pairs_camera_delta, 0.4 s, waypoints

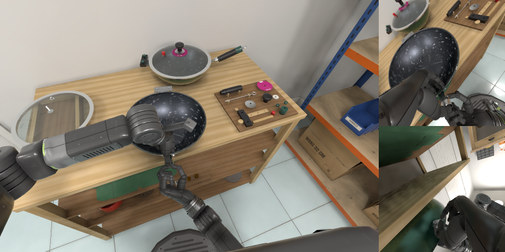R -69 129 642, -13 -98 15, -99 13 1, 0, tips 18 35 106, 19 54 108, 6 44 68, -10 41 60, -22 41 54. L -63 102 614, 12 84 53, 0 53 -85, 51, tips 15 -16 124, 21 -79 126, 4 -84 125, -12 -75 122, -28 -90 109. Base. Head -10 52. Camera 630, 0 -61 -79

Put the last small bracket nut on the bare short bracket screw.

R: position x=-1 y=-13 z=+2 rotation rx=-0.1 ry=+0.0 rz=-0.2 thumb thumb_x=+0 thumb_y=+2 thumb_z=-1 index index_x=+0 index_y=-2 index_z=-1 middle middle_x=+0 middle_y=+0 middle_z=+0 ring ring_x=+0 ring_y=+0 ring_z=+0 little little_x=+0 little_y=+0 little_z=+0 | L: position x=+0 y=+1 z=+0 rotation rx=-0.2 ry=+0.0 rz=+0.0 grip=-15 thumb thumb_x=+0 thumb_y=-10 thumb_z=-1 index index_x=+0 index_y=+5 index_z=-1 middle middle_x=+1 middle_y=+3 middle_z=+0 ring ring_x=+0 ring_y=+1 ring_z=+0 little little_x=+0 little_y=+0 little_z=+0 | base forward=+0 left=+0 turn_left=+0.0
